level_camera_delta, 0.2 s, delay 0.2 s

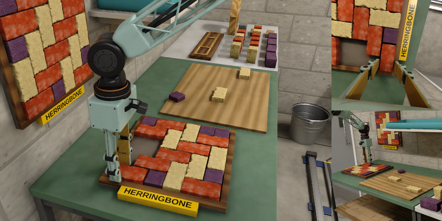R -128 571 628, 0 100 0, -27 0 -96, 61. Base. Camera 622, 0 52 85, 100 -1 0

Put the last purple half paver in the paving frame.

R502479504500500500499 B500500500
